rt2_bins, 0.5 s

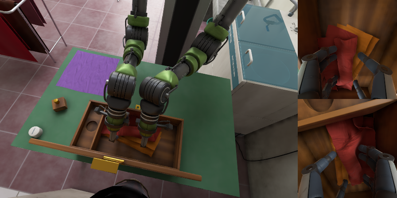R 670 -177 43, -1 0 -100, -99 12 1, 54, tips 0 -36 145, 12 35 146, -12 35 146. L 665 -68 44, 0 0 -100, 100 1 0, 51, tips 0 35 145, 12 -34 147, -12 -33 147. Base. Camera 833 -68 651, -48 -3 -88, -20 98 8

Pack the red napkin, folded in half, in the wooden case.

0 128 128 124 128 128 128 148 128 130 128 128 126 128 128 126 128 128 128 123 128 128 128 155 128 126 128 128 130 128 128 130 128 128 128 128
